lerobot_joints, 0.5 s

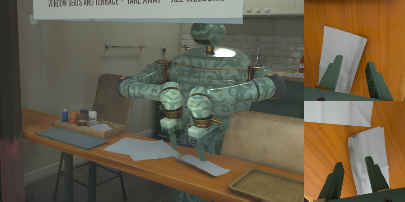R joints 96 15 -82 84 132 -112 42, 510 -12 78, -24 12 -96, -86 43 27, 37. L joints 108 16 -101 70 141 -116 -26, 576 115 78, -23 12 -97, 86 -44 -26, 40. Torso joints 178. Base. Camera 1668 348 474, -91 -38 -19, -39 92 4
{"right_j1.pos": 96.0, "right_j2.pos": 15.1, "right_j3.pos": -82.3, "right_j4.pos": 84.4, "right_j5.pos": 131.6, "right_j6.pos": -112.5, "right_j7.pos": 42.3, "right_grip.pos": 33, "left_j1.pos": 108.5, "left_j2.pos": 16.0, "left_j3.pos": -101.1, "left_j4.pos": 69.7, "left_j5.pos": 140.6, "left_j6.pos": -115.9, "left_j7.pos": -25.6, "left_grip.pos": 36, "t1.pos": 178.1, "forward.pos": 0.0, "left.pos": 0.0, "turn_left.pos": 0.0}

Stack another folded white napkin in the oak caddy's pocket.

{"right_j1.pos": 104.6, "right_j2.pos": 13.7, "right_j3.pos": -87.2, "right_j4.pos": 96.2, "right_j5.pos": 125.7, "right_j6.pos": -113.1, "right_j7.pos": 56.3, "right_grip.pos": 38, "left_j1.pos": 111.1, "left_j2.pos": 28.9, "left_j3.pos": -95.8, "left_j4.pos": 92.7, "left_j5.pos": 126.7, "left_j6.pos": -103.8, "left_j7.pos": -21.2, "left_grip.pos": 36, "t1.pos": 178.0, "forward.pos": 0.0, "left.pos": 0.0, "turn_left.pos": 0.0}
